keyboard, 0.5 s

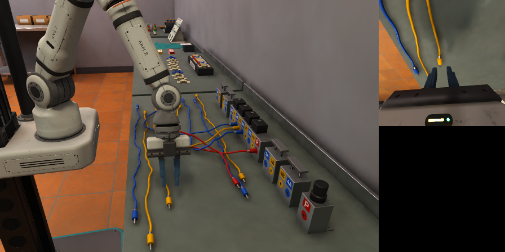R -48 459 604, 5 94 -33, 99 1 17, 24. Base. Camera 1377, 0 44 90, 100 -1 0

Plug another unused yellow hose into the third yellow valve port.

> a4 f10 s6 e1
